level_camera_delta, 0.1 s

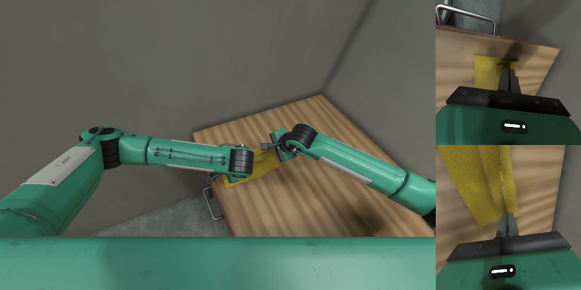R 217 649 439, -17 89 42, -35 -45 82, 3. L 28 649 356, -17 89 42, -35 -45 82, 3. Base. Head 0 54. Camera 1511, 0 82 58, 100 0 0

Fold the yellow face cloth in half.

R503514492502500501497 L504514492501500500499 B500500500
